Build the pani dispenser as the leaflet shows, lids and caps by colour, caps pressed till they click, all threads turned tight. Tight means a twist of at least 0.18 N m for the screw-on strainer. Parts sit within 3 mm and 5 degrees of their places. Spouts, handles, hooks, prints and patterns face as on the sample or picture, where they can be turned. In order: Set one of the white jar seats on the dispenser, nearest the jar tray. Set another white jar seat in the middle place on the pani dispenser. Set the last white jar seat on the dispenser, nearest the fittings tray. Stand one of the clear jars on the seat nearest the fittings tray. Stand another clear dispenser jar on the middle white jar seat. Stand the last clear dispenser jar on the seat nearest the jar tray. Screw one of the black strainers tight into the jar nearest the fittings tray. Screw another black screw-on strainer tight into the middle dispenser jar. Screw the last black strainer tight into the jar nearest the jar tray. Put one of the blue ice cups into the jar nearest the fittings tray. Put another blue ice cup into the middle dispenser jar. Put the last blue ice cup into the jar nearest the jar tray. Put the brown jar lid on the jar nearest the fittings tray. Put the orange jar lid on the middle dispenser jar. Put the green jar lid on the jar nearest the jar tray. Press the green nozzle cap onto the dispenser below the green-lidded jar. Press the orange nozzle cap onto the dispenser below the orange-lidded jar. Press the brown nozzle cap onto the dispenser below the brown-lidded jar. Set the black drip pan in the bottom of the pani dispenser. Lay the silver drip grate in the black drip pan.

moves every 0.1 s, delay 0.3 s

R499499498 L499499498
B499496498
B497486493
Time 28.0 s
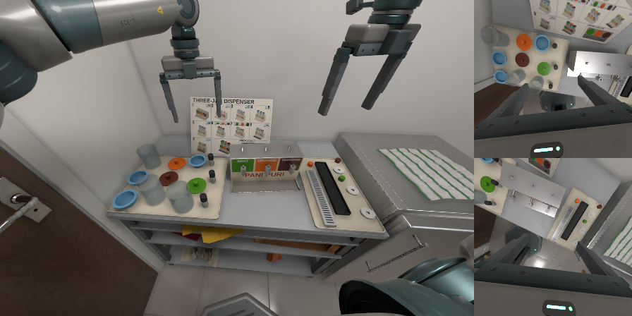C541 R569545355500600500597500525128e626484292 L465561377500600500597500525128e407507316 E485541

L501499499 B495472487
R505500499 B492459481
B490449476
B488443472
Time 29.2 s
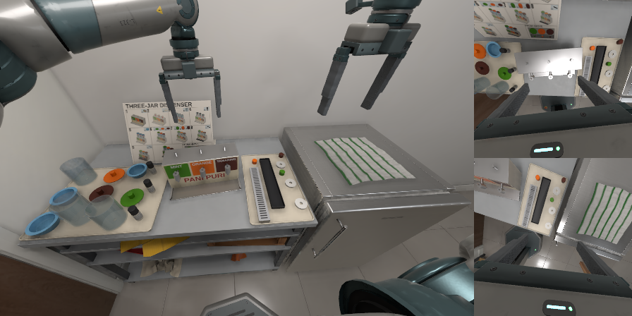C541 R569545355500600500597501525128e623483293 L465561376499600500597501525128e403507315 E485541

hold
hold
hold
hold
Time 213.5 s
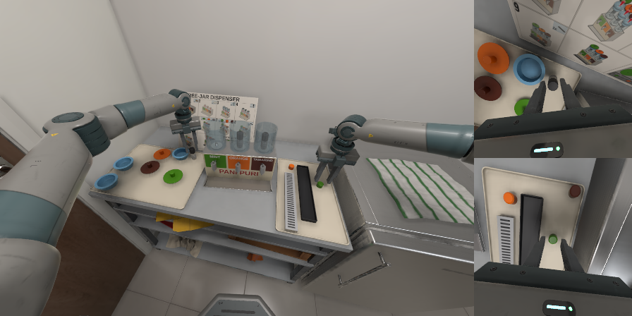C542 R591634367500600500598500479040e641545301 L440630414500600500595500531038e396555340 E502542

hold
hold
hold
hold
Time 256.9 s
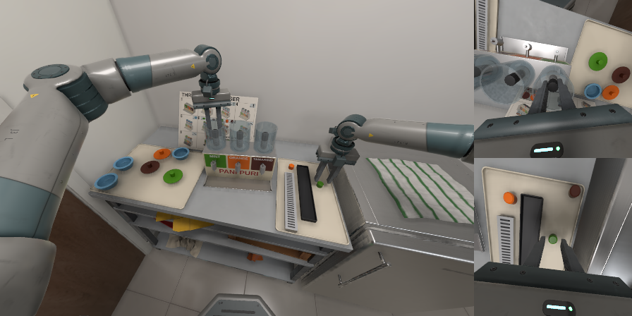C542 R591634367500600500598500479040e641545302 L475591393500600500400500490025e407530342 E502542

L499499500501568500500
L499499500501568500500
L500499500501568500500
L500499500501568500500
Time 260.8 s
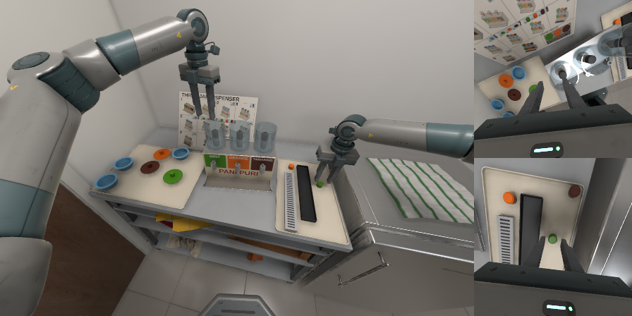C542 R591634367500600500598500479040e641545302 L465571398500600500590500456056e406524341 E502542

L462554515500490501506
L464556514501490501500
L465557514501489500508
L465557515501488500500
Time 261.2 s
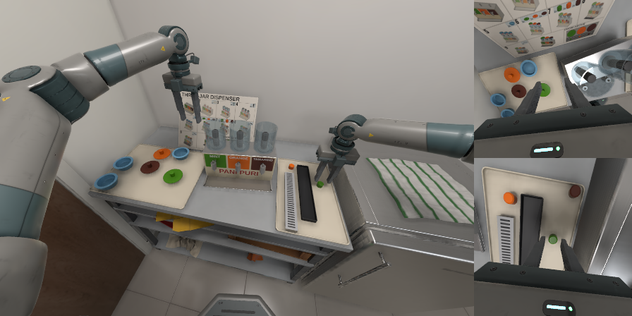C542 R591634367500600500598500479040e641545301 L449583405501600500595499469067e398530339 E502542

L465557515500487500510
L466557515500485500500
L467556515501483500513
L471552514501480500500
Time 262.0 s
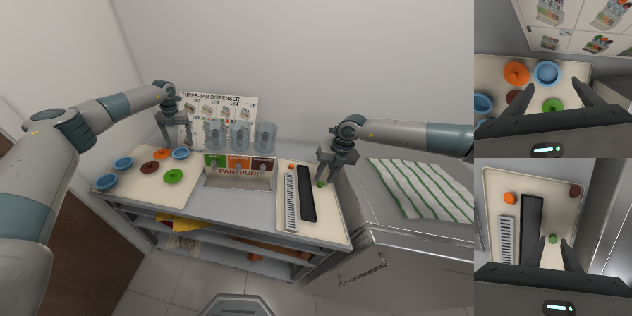C542 R591634367500600500598500479040e642545301 L425623416501600500600499504104e391551338 E502542

hold
hold
hold
hold
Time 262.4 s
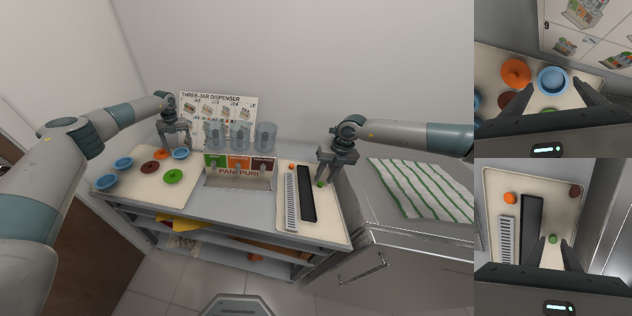C542 R591634367500600500598500479040e642545301 L422632419500600500598500521104e392557339 E502542

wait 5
L500499498
hold
hold
L500499499
hold
hold
L500504498
L500510498500500499500
L499514498
L499512498
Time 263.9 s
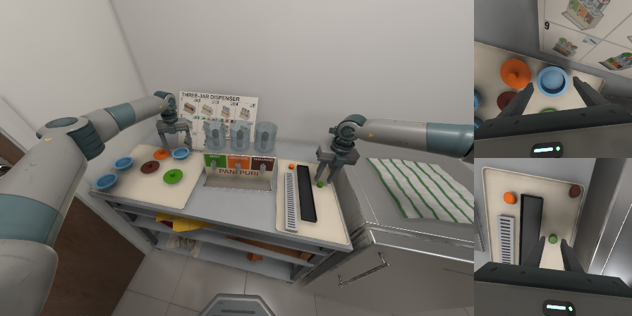C542 R591634367500600500598500479040e641545301 L422632419500600501598500521104e392557339 E502542

L500507499500500500500
hold
L500500499
L500499499500500500482
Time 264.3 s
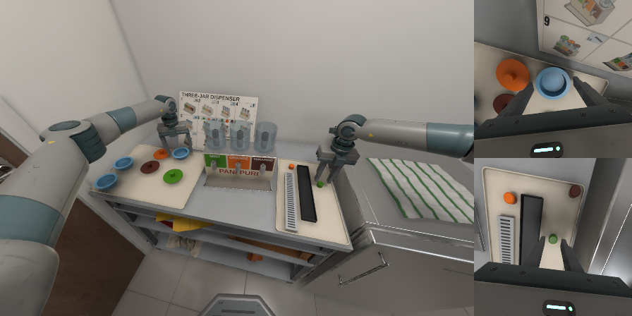C542 R591634367500600500598500479040e642545301 L422637419501600500598499521104e392560338 E502542

hold
hold
hold
hold
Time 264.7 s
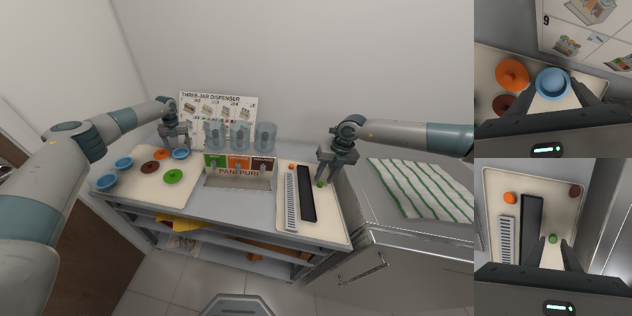C542 R591634367500600500598500479040e641545301 L422637419500600500598500521089e393560339 E502542

hold
L500491498
L502481499
L509465500500499500500
L518453502500498500500
L530446503500497500500
L538445504500497500500
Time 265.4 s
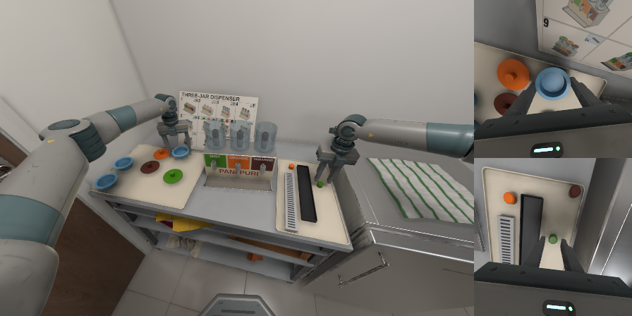C542 R591634367500600500598500479040e642545301 L423634419500600500598500521089e393559339 E502542

L542447504500496500500
L543448503500496500500
L543448502500496500500
L543447500500496500500
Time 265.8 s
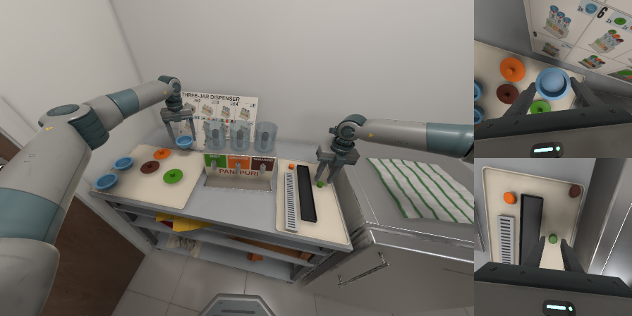C542 R591634367500600500598500479040e642545301 L433616421500600500597500524089e398550341 E502542

L544448499500496500500
L544448497500496500500
L544448496500496500500
L543448494500496500500
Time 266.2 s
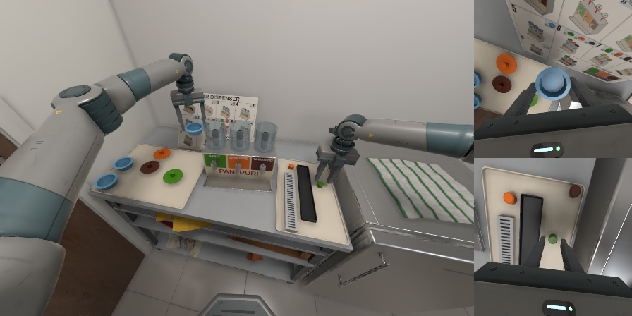C542 R591634367500600500598500479040e641545301 L448598422500600500596500529089e410541344 E502542

L544449492500496500500
L545452490500495500500
L550461486500494500500
L555471483500494500500
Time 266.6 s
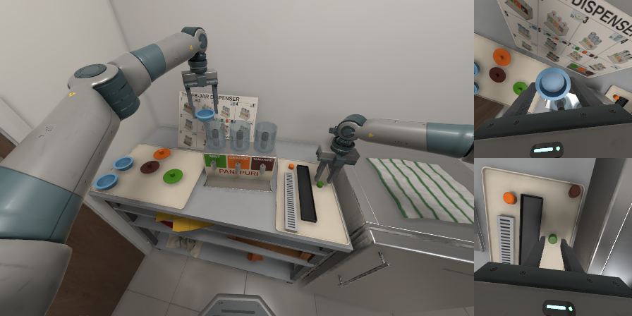C542 R591634367500600500598500479040e641545301 L464579421500600500594500534089e424530345 E502542

L559483478500494500500
L560490474500494500500
L559496469500493499500
L557498466500493499500
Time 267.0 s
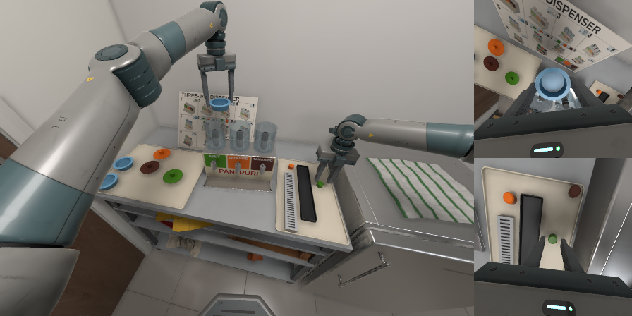C542 R591634367500600500598500479040e641545301 L483566416500600500591500540089e441522344 E502542

L555500463500493499500e518497496
L554502460500494499500
L550506458500494499500
L545509459500494499500
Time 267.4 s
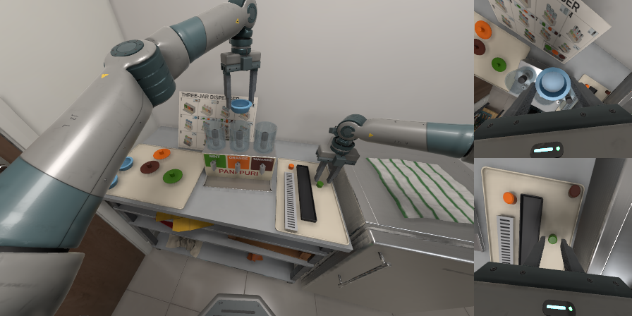C542 R591634367500600500598500479040e641545301 L504565406500600500588500548089e449520343 E502542

L534511467
L522511477499497500500
L510508487
hold
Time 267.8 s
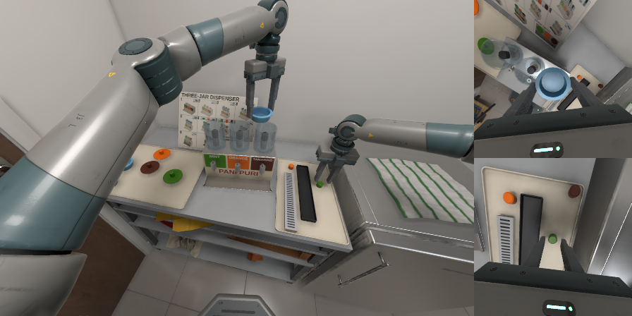C542 R591634367500600500598500479040e641545302 L521568392500600501584500554089e454519342 E502542

hold
hold
hold
L499499499
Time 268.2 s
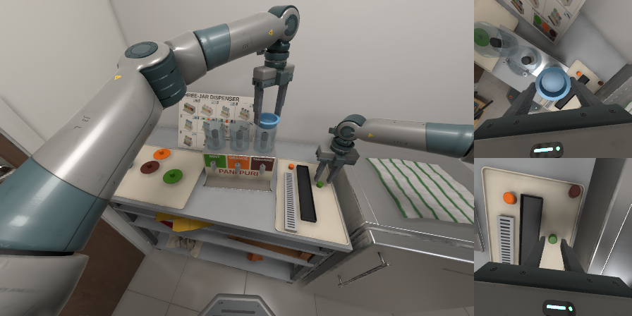C542 R591634367500600500598500479040e641545302 L526570388500600500583500556089e455521342 E502542

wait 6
L498499498
hold
hold
hold
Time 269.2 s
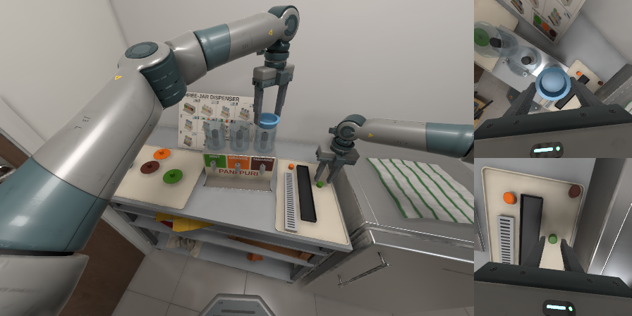C542 R591634367500600500598500479040e641545302 L526570388500600500583500556089e456521342 E502542

L498500499
L497502499
L497505499
L498508499
L499510499
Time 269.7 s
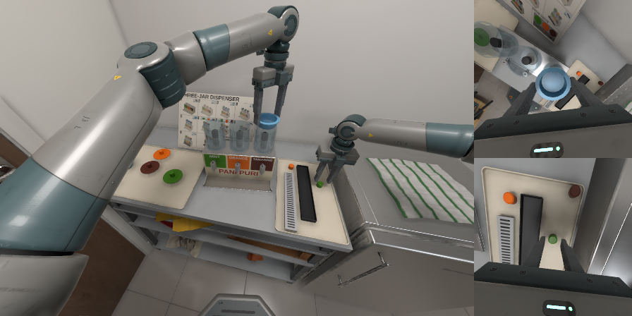C542 R591634367500600500598500479040e641545302 L525571388500600500583500556089e455521342 E502542

L499511499
L498511499
L498511499
L498511499
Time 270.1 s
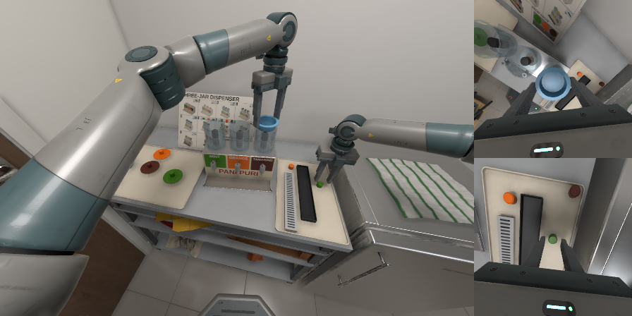C542 R591634367500600500598500479040e641545302 L525574388500600500583500556089e454522343 E502542

L499510498
L499506498
hold
hold
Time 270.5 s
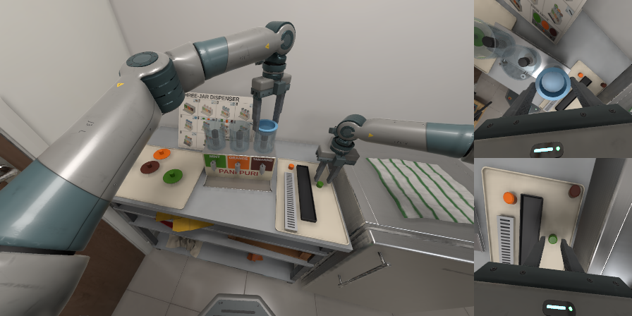C542 R591634367500600500598500479040e641545302 L525578388500600500583500556089e453525344 E502542

L499499499500500500513
hold
hold
hold
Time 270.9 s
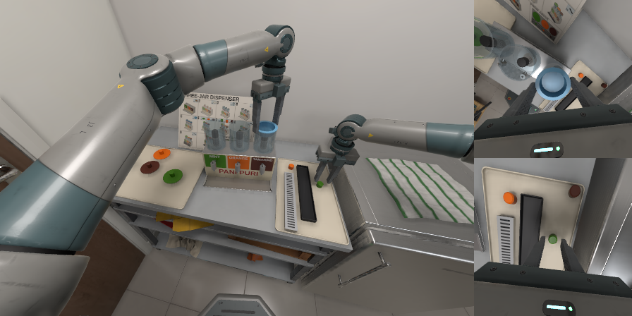C542 R591634367500600500598500479040e641545302 L525579388500600500583500556089e453526344 E502542

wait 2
L498490498
L496481498
L486468497
L473462495
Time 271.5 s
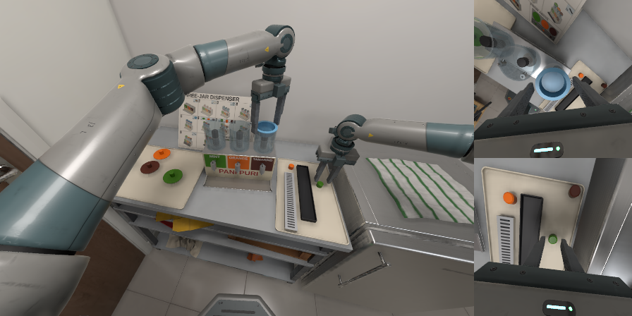C542 R591634367500600500598500479040e641545302 L525579388500600500583500556102e453526344 E502542

L454468493
L440480491
L431492490e433493498
L429497490e431489492
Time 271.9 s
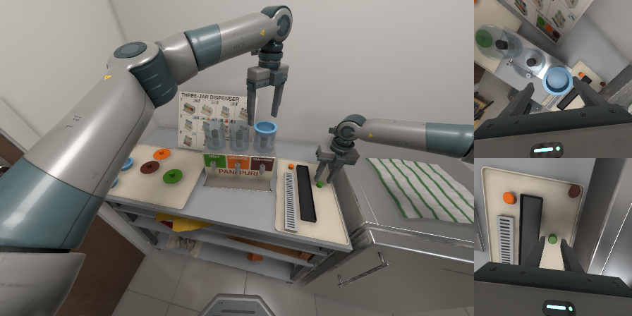C542 R591634367500600500598500479040e641545302 L519569387500600500583500556102e450521343 E502542

L429500490500499500500
L430500489
L430501489
L429501490
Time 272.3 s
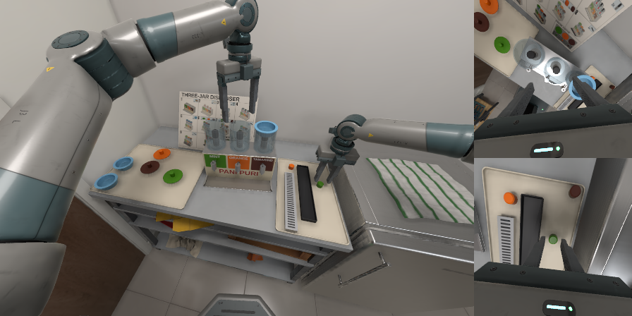C542 R591634367500600500598500479040e641545302 L497566385500600501583499556102e428517342 E502542

L429502490
L430503490
L431508490e448511478
L433514491e449514476
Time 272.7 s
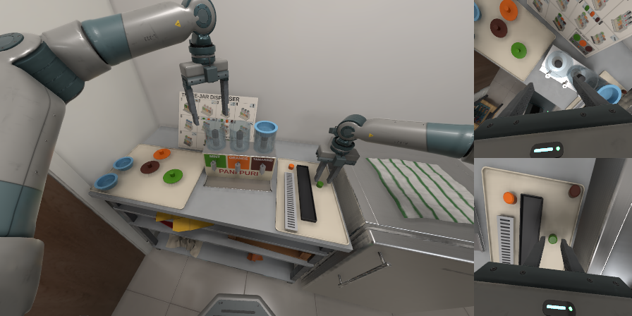C542 R591634367500600500598500479040e641545302 L472566382501600501583499556102e404517337 E502542

L435522491e452518476
L437529492e455523476
L438533492499499500500e457526475
L439535492e460526474
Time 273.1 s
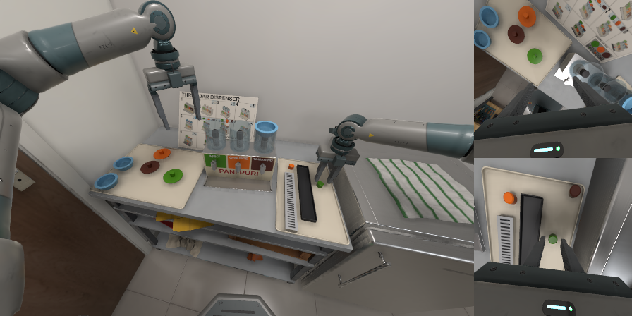C542 R591634367500600500598500479040e641545302 L448570379501600501583499556102e384521329 E502542

L440535492e462524472
L440535492
L440534492
L440535492
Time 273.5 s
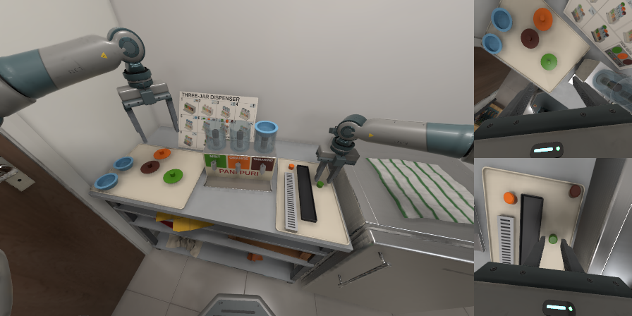C542 R591634367500600500598500479040e642545302 L427581377501600500582499557102e367529320 E502542

L440534493
L441535493
L440534493500499501500
L440535493e481513472
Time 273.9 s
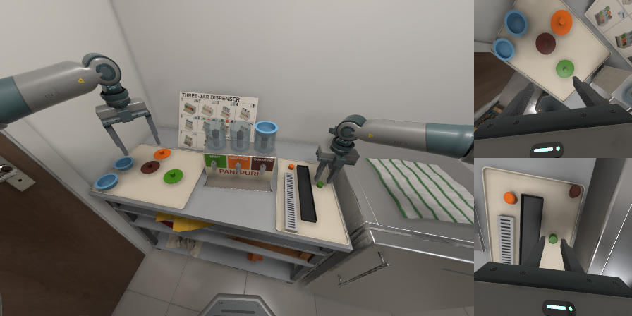C542 R591634367500600500598500479040e642545302 L405594374501600500582499557102e355538309 E502542

L440535493
L440534494
L441534495
L441535495501499500500
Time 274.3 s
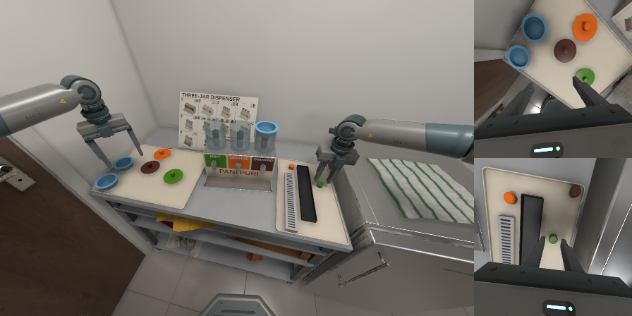C542 R591634367500600500598500479040e642545302 L384607372501600499582500558102e346544298 E502542

L445537497
L451539497501499501500
L466535498
L480528498
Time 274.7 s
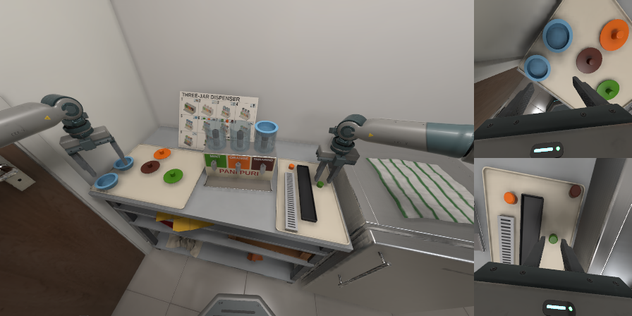C542 R591633367500600500598500479040e642545302 L363620371501600500581499558102e341549289 E502542

L492516499
hold
hold
hold
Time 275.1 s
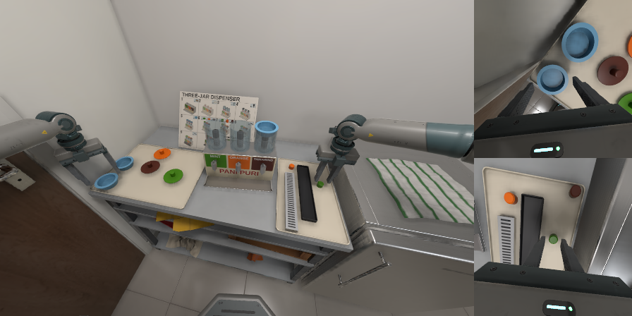C542 R591633367500600500598500479040e642545302 L352632371501600500581499559102e340553286 E502542

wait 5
L503498500
hold
L503498500
hold
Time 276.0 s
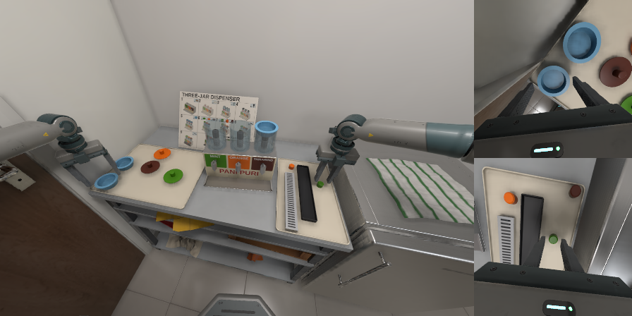C542 R591634367500600500598500479040e642545302 L351633371500600500581500559102e340554286 E502542

hold
hold
L500504499
L500510500
L499513500
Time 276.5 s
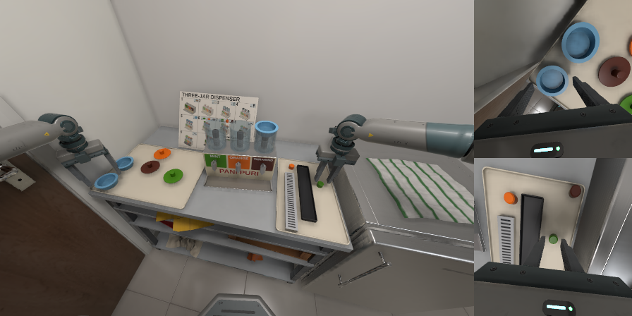C542 R591634367500600500598500479040e642545302 L352632371500600500581500559102e340554287 E502542

L500511500
L500506499
hold
hold
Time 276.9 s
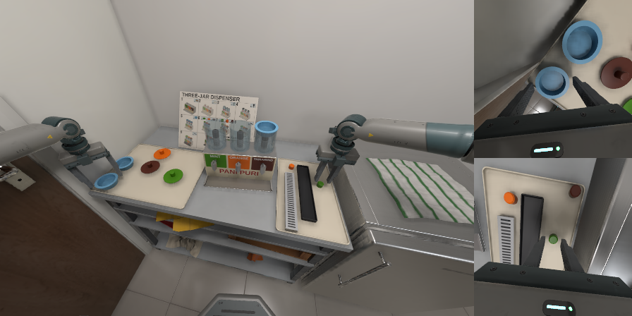C542 R591634367500600500598500479040e642545302 L352636371500600500581500559102e340555287 E502542

L500499499500499500484
hold
hold
hold
